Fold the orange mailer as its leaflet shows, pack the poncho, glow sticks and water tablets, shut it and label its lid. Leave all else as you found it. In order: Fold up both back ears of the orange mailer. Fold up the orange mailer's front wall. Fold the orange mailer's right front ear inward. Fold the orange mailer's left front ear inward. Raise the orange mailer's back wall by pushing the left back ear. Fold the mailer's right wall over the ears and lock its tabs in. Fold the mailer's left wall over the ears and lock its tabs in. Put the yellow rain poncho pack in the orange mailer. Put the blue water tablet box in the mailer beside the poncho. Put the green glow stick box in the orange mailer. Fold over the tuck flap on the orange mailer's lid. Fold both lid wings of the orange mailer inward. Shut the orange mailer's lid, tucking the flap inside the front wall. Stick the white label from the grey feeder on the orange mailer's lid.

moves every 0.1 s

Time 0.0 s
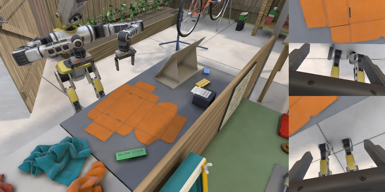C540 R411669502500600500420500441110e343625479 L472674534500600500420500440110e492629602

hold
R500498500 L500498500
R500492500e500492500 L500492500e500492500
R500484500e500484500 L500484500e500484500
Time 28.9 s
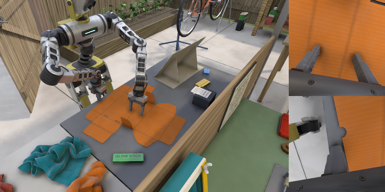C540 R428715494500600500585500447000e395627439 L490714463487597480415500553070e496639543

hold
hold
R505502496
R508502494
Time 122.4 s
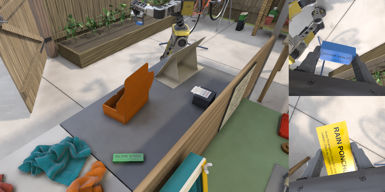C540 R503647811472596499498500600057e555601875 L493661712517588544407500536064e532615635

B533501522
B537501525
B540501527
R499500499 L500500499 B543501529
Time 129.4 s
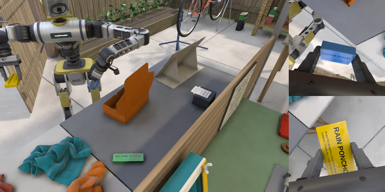C540 R335648456507596473403500476057e262601490 L434662468453588507486500401064e501615524

B502500568
B502500571
B502500575
R501499500 B502501578
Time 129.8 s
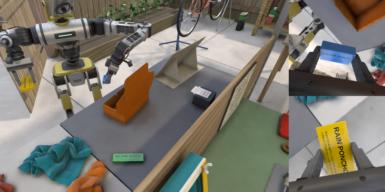C540 R357647449512596475410500456057e278601466 L451662482453588496507500400064e505615551

L501500500 B503501580
B503500581
B502500582
R499500500 B502500583
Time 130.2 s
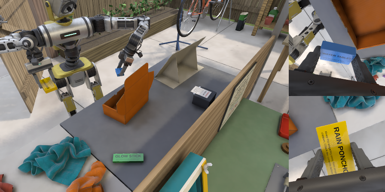C540 R384647446518596479424500435057e304601444 L467662502455588485532500405064e502615582

B503500584
B503500584
B502500582
B502500581
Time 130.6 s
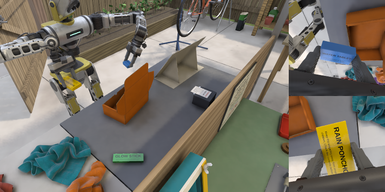C540 R412647451523596484443500418057e334601428 L477662526461588474555500416064e491615612

B503500579
B503500576
B502500573
B502501570
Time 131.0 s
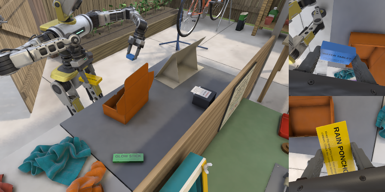C540 R435647461526596490464500407057e365601421 L481662549468588465573500432064e474615636

B502501566
L500500500 B502500562
B502500557
B502500552
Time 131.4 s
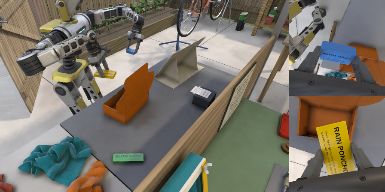C540 R452647474527596495482500402057e391601421 L480662569475588460585500447064e457615653

B501500547
B501500541
R499500499 B501500535
L500500499 B501500529
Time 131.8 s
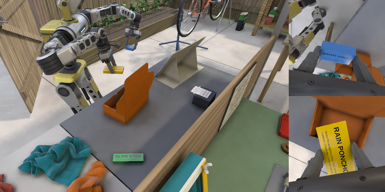C540 R462647484528596499495500400057e408601423 L478662582480588457591500458064e444615662

B501500522
B500500515
L500500499 B500500509
R499500499
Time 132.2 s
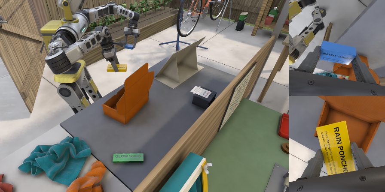C540 R465647488528596500500500400057e415601425 L476662587483588456593500463064e438615665

hold
hold
hold
R503519491500505500500
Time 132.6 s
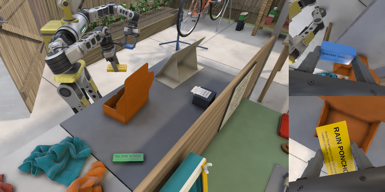C540 R465647488528596500501500400057e415602425 L476662587483588456593500463064e438615665

R507538481500510500500
R508545476501514499500
R508544477501517499500
R507544478500521500500
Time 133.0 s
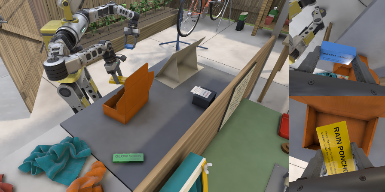C540 R468663480528596497484501401057e411609423 L476662587483588456593500463064e438615665

R507544477500524500500
R506545478500523500500
R504545481499520501500e511507504
R503543489499512501500e514505504
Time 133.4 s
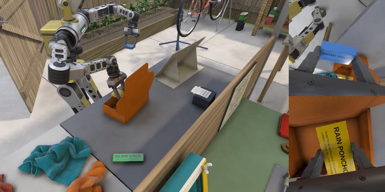C540 R470683470524596487452501412057e413613423 L476662587483588456593500463064e438615665

R501541496
R500538499
R500535500
R500530500
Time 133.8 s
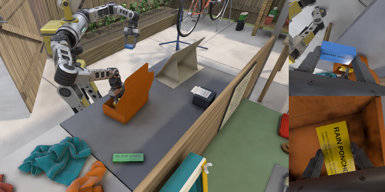C540 R471703468523596485446500416057e419618425 L476662587483588456593500463064e438615665

R500525500
R500519500
R500513500
R499507500
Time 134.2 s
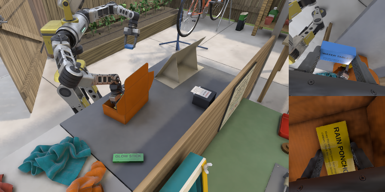C540 R471712468523596485446500416057e422621427 L476662587483588456593500463064e438615665

R499502500500500500512
hold
R500500500500500500500
hold
hold
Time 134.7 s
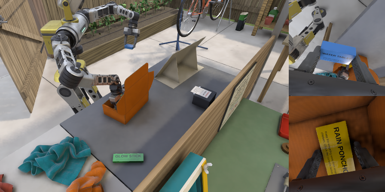C540 R471713468523596485446500416069e422621427 L476662587483588456593500463064e438615665

hold
hold
hold
R500499500
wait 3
R500477500e493490496
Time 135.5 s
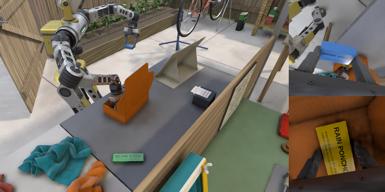C540 R471712468523596485446500416069e422621427 L476662587483588456593500463064e438615665

R500455500e484482491
R500447500e483483492
R498449498e481487491
R489458488500497500500
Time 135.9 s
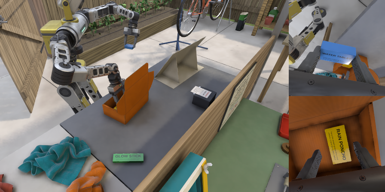C540 R471694468523596485446500416069e414614423 L476662587483588456593500463064e438614665

R477470476500495501500
R471479465500493501500
R472484460500492501497
R475487457500493501500e435514502
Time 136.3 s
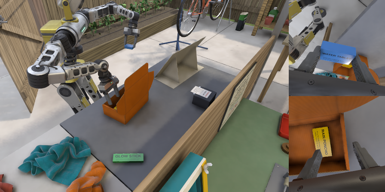C540 R459681454524596488455500411066e388616420 L476662587483588456593500463064e438614665

R478490455500493500500e442516508
R481493452500492501500e451514510
R484495450499492501500e465510511
R488497449499492501500
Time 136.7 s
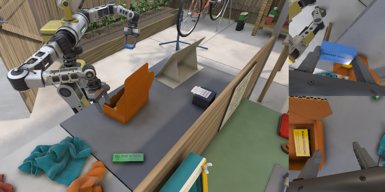C540 R451677436524597491464500407066e367622424 L476662587483588456593500463064e438615665

R491499449500492501497
R496502448500492501500
R502504448499492500500e505501498
R509507450499492500500e516500494
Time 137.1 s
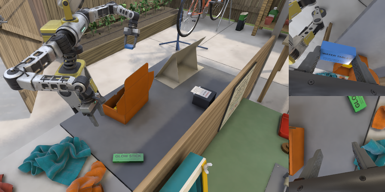C540 R449677411525597494476500403063e364622425 L476662587483588456593500463064e438615665

R515510452500492501500e526496491
R523513457499492501500
R531516462499492500497
R538518471500492500500
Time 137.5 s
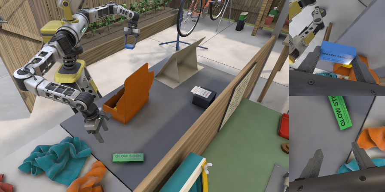C540 R458683391524597498488501401060e379619421 L476662587483588456593500463064e438615665

R543520478500492501500
R546520486499492501500
R545518492498493500500
R529512497499496500500
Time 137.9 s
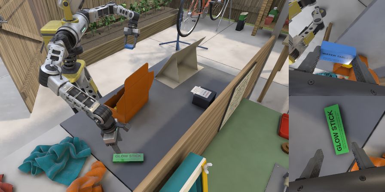C540 R477691384523597500500500400060e406615421 L476662587483588456593500463064e438615665

R510506500
hold
R500500501
hold
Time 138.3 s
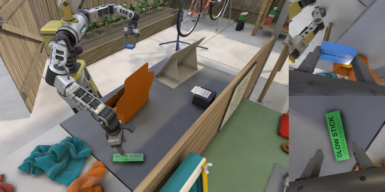C540 R479692384523597500501500400060e410616422 L476662587483588456593500463064e438615665

hold
R502513499500500498497
R505526499500500496496
R506531499500500495500
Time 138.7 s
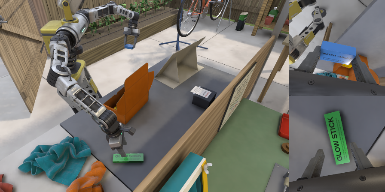C540 R480698384526597500501500400056e412618423 L476662587483588456593500463064e438615665

R506530499500499495500
R505525498500500496500
R505519499500500497500
R505516500500500497497
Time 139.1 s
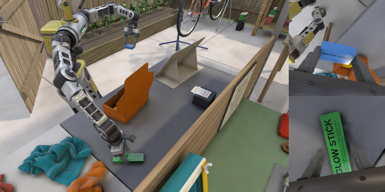C540 R483709383532595501501500400056e416624425 L476662587483588456593500463064e438615665

R505514500500500498500
R503508500
R501502501500500499500
R500500500
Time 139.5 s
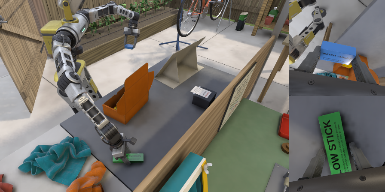C540 R484713383534594501501500400053e418628426 L476662587483588456593500463064e438615665

R500500500500500500497
R500500500
R500499500500500500497
hold
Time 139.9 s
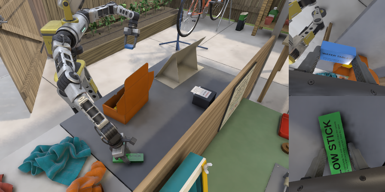C540 R484713383534594501501500400047e418628426 L476662587483588456593500463064e438615665

R500500500500500500497
hold
R500501500500500500497
hold
R500500500500500500497
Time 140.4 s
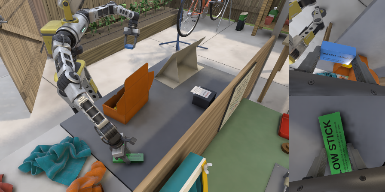C540 R484713383534594501501500400042e418628426 L476662587483588456593500463064e438615665

hold
R500499500
R500493500500500500497
R500486500
R500483500
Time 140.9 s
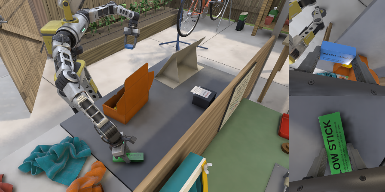C540 R484710383534594501501500400042e417625425 L476662587483588456593500463064e438615665

R500483500
R500490500
hold
R500500500
hold
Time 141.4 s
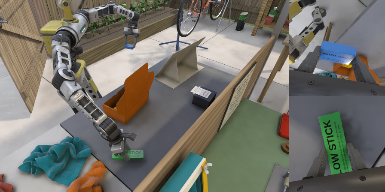C540 R484705383534594501501500400042e415623424 L476662587483588456593500463064e438615665

R500496501500499500500
R499481506500495500500
R498464511500491500500e481479492
R496458519500485500500
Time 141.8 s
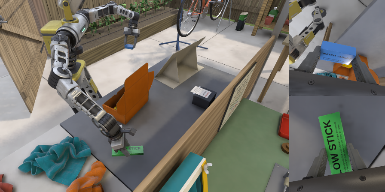C540 R484697385534594503509500400042e410618422 L476662587483588456593500463064e438615665

R495461526500479500500
R495464529500476500500
R495466528500477500500
R496479518500486500500
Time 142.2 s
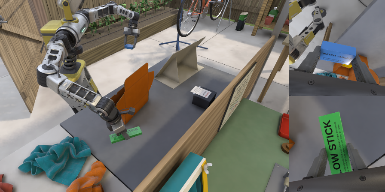C540 R482683396532594512537500407042e400614420 L476662587483588456593500463064e438615665

R499493506500495500500
hold
hold
B500500499
